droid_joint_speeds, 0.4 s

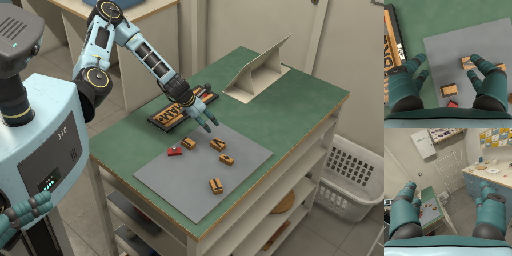R joints 27 53 42 128 -70 82 -71, 368 -274 551, 66 74 -10, 68 -65 -34, 112, tips 19 -66 131, 19 66 131, -19 66 131, -19 -66 131. L joints 53 121 -90 129 -136 47 1, 287 563 99, 30 42 -86, 82 -58 0, 80, tips 18 48 131, 19 -48 131, -19 -49 131, -19 48 131. Torso joints 782. Base. Camera 659 -486 1032, -28 70 -66, 93 37 0

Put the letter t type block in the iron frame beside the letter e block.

[0.00, 0.00, 0.00, 0.00, 0.00, 0.00, 0.00, 0.00, 0.000, 0.000, 0.000, 0.000, 0.000, 0.000, 0.000, 0.000, 0.000, 0.000, 0.000, 0.000, 0.02, -0.87, 0.32, 0.10, -0.02, 0.74, 0.16, 0.28, 0.000, 0.000, 0.000, 0.000, 0.000, 0.000, 0.000, 0.000, 0.000, 0.000, 0.000, 0.000, 0.000, 0.000, 0.000, 0.000]
